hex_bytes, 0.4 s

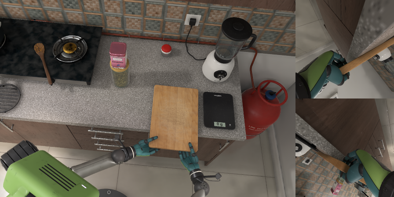R 265 1221 387, -24 -45 86, -11 89 44, 21, tips 16 31 122, 23 66 125, 5 68 125, -12 66 122, -28 64 109. L 102 1221 417, 82 -45 35, -41 -89 -19, 22, tips 16 -31 121, 21 -68 125, 5 -70 126, -12 -68 122, -28 -64 109. Camera 1232, 4 88 47, 100 -4 0

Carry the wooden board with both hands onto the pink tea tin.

80954198F84C8037FCEEC800800800800800800800800800800800800800800800822AB29947FD7F981DEB37FD80E813800800800800800800800800800800800800
